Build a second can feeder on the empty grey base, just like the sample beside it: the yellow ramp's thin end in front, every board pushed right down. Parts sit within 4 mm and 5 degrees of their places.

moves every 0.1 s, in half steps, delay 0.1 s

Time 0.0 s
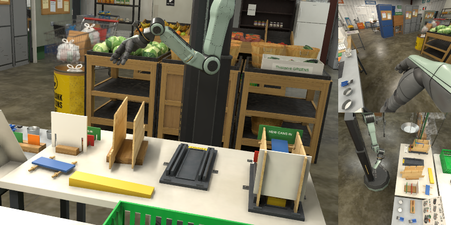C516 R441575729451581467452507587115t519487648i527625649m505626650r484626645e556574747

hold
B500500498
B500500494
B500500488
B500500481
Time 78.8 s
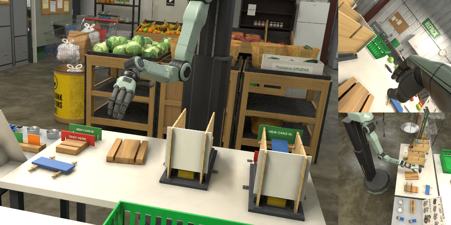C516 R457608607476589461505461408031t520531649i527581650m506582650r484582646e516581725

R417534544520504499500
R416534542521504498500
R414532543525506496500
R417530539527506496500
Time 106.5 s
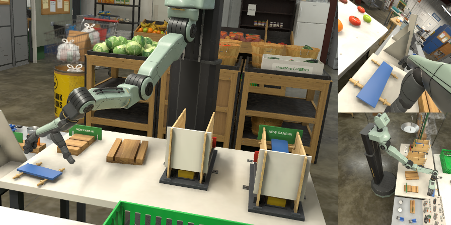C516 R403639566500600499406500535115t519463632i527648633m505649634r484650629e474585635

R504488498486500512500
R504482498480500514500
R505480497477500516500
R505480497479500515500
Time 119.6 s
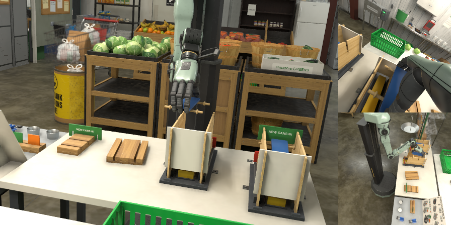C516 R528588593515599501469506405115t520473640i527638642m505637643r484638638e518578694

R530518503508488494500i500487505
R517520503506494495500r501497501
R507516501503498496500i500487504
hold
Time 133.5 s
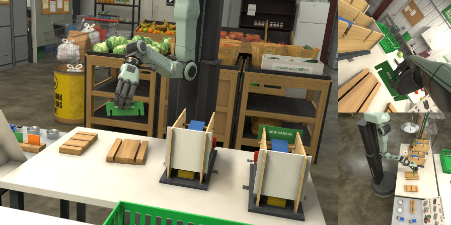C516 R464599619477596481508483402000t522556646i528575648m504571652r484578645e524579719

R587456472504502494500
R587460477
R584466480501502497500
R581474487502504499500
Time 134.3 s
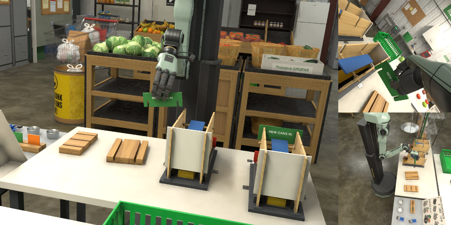C516 R501585610477596485503485401000t522556646i528575648m504571652r484578645e518579721

R574492505498502505500
R572492511498502505500
R570492514496502506500
R567494518496500506500
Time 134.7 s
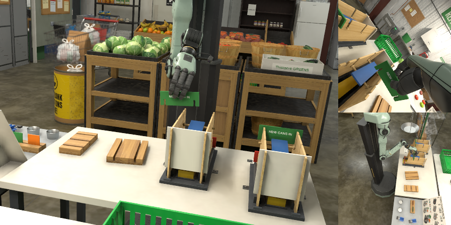C516 R517583612471594484501483401000t522556646i528575648m504571652r484578645e514579722

R567498522499500507500
R563500524502500508500
R555506522501500506500
R546514515502500504500
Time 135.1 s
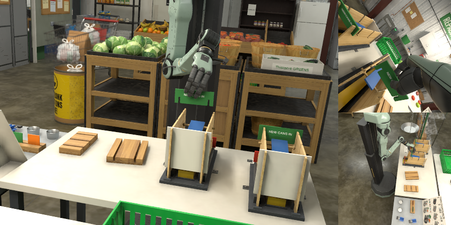C516 R531583617465592482502482402000t522556646i528576648m504571652r484578645e511579721

R527518509504500503500
R511516504
R503510501
hold
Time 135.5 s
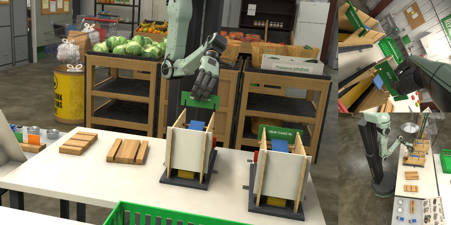C516 R537586619463592484502483401000t522556646i528576648m504571652r484578645e510579720

R500500500
hold
R500502500
R498506501
R498508501500498500500
R500510500
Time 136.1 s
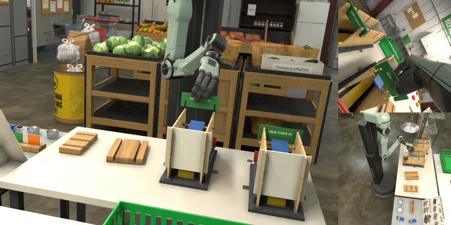C516 R536587619464592484502483401000t522556646i528576648m504571652r484578645e509579720

R501512502
R501512502
R500512500
R500510500
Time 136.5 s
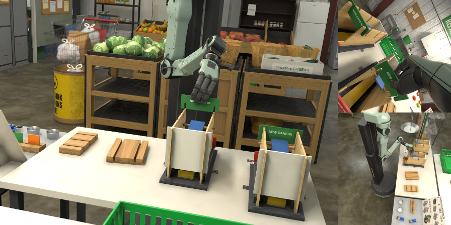C516 R537589619464592483503483401000t522556646i528576648m504571652r484578645e508579722

R500510500
R500510500
R500510500
R500512500
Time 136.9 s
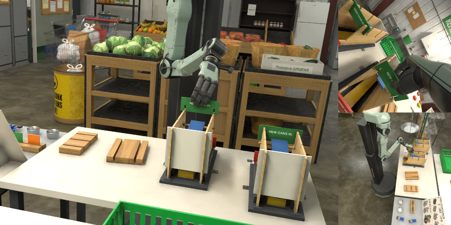C516 R537592619464592483503483401000t522556646i528576648m504571652r484578645e508578723

R500512500
R500510500
R500510500
R500512500
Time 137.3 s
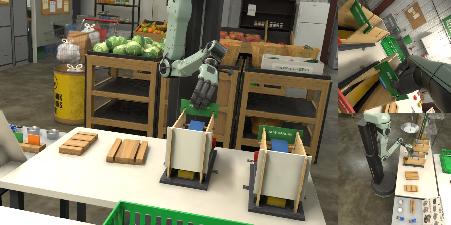C516 R537594619464592483503483401000t522556646i528576648m504571652r484578645e507578724

R500512500
R500510500
R500510500
R500510500
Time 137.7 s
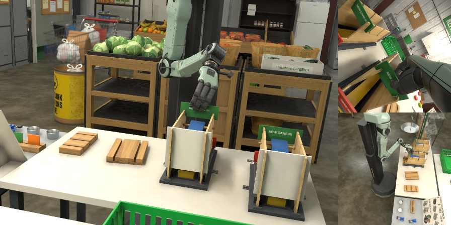C516 R537597619464592483503483401000t522556646i528576648m504571652r484578645e506578724

R500510500
R500510500
R500512500
R500512500
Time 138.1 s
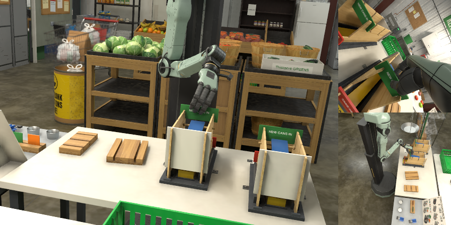C516 R537599619464592483503483401000t522556646i528576648m504571652r484578645e506578725

R500510500
R500510500
R500510500
R500510500
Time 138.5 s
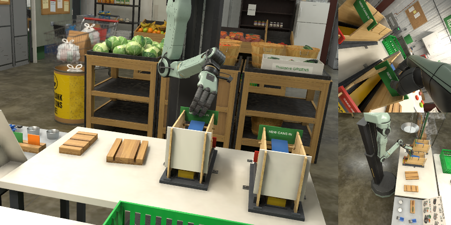C516 R537602619464592483503483401000t522556646i528576648m504571652r484578645e505578726

R498508501
hold
R500506500501500502500
R500504500
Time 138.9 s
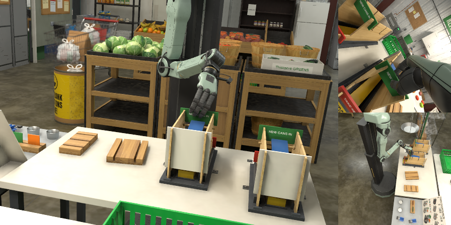C516 R536603619464592483503483402000t522556645i528576648m504571652r484578645e505578726

hold
Rt500503499i499487496m501492497
Rt500501500i500496499m500498499
R500502500t500501500i500501500m500501500
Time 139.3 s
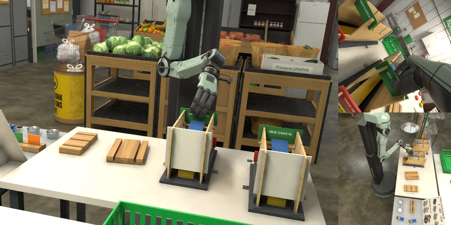C516 R537603619463591483503483402000t522555646i528576648m504571652r484578645e505578726

Rt500501499r500501500
Ri500501500m500501500r500502500
Rt500500499i500501500m500501500r500502500
Rt500498499i500503500m500503499r500504500
Rt499487501i500509500m501508498r500507500
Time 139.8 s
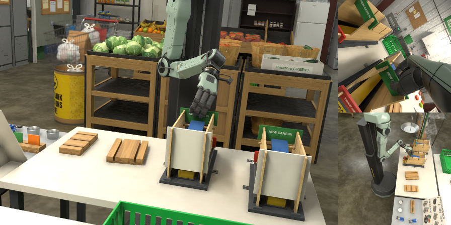C516 R537603619463591483503483401003t522553646i528578649m504573653r484580645e505578726

R500496500t499488502i500505501m501503499r500502500
R504486500t499487502i500506501m501503499r500503500
R510474497t499489502i500507501m500503499r500505500
R513464496t499488501i499510500m500507499r500509500
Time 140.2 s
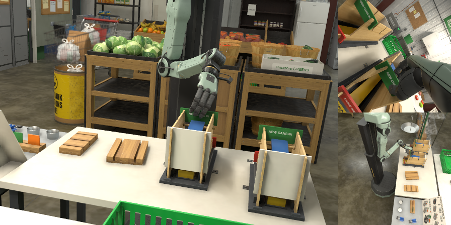C516 R537602619463591483503483401022t521541647i528585649m505578651r484584645e505578726

R516456496t499487501i499511500m500509499r500510500
R513452498499500498500t500487500i500511500m500510500r500511500
R505450497497500495500t500488500i500511500m500510500r500511500
R497456499496500493500t500488500i500511500m500510500r500511500
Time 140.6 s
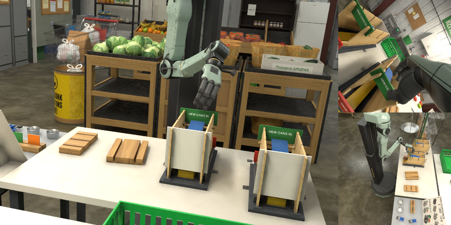C516 R540592618464592483503482402049t519525649i527599650m505588650r484596645e508579721

R494460501496498493500t500490500i500509500m500509500r500509500
R496464502499500498500i500505500r500505500
R502466499503502505500i500501500r500501500
R507470496505502506500i500499500r500498500
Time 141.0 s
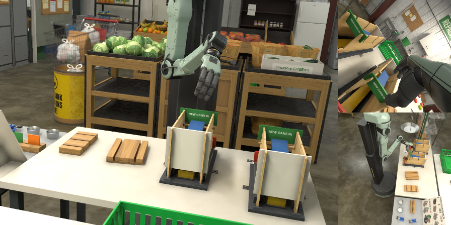C516 R539583618468593481503480402073t519513649i527611650m505600650r484608645e510579719

R506478499505502506500i500498500r500497500
R503488501i500497500r500497500
Ri500497500r500497500
Ri500497500
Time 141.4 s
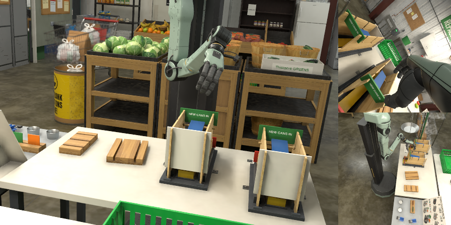C516 R540578618463592484502483401074t520512648i527609650m505600650r484606645e514579713

Ri500497500r500497500
Ri500497500
Ri500497500
Ri500497500
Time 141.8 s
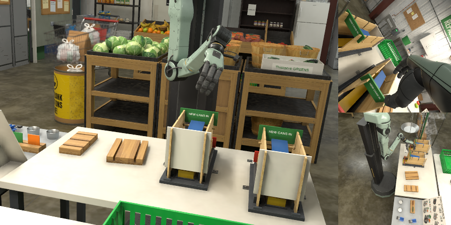C516 R540578618463592484502483401072t520512648i527605650m505600650r484602645e514579713

Ri500497500
hold
hold
hold
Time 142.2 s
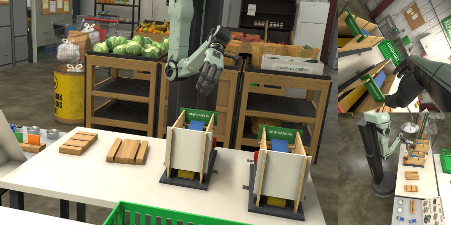C516 R540578618463592484502483401070t520512648i527601650m505600650r484602645e514579713

hold
hold
hold
hold
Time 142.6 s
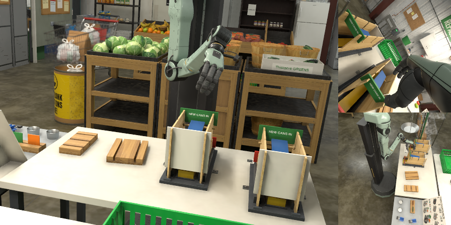C516 R540578618463592484502483401070t520512648i527601650m505600650r484602645e514579713

hold
hold
hold
hold
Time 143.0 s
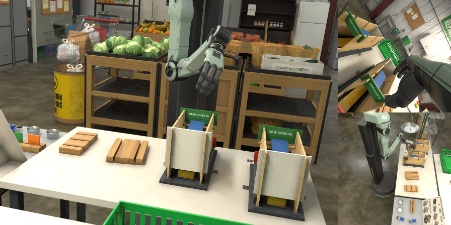C516 R540578618463592484502483401070t520512648i527601650m505600650r484602645e514579713

done
